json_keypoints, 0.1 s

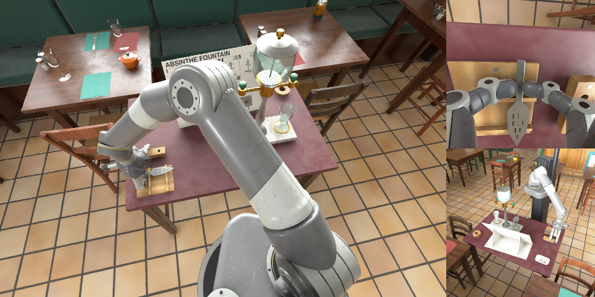R 304 564 762, 8 4 -100, 92 38 9, 6, tips 0 -16 159, 30 125 157, 0 13 161, -30 125 157. Base. Camera 6 170 1585, 50 10 -86, 19 -98 0
{"arm": {"points": [294.6, 559.6, 881.9, 292.3, 559.4, 761.3, 316.0, 569.3, 763.5], "thumb": [0.0, -16.5, 158.7], "index": [30.3, 124.6, 156.9], "middle": [0.0, 12.6, 160.8], "ring": [-30.3, 124.7, 157.0]}, "base": [0.0, 0.0, 0.000]}

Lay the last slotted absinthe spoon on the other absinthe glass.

{"arm": {"points": [294.7, 559.6, 881.7, 295.0, 560.5, 761.3, 313.4, 568.2, 763.0], "thumb": [0.0, -13.5, 155.7], "index": [30.3, 117.6, 162.9], "middle": [0.0, 5.5, 155.8], "ring": [-30.3, 116.7, 163.0]}}
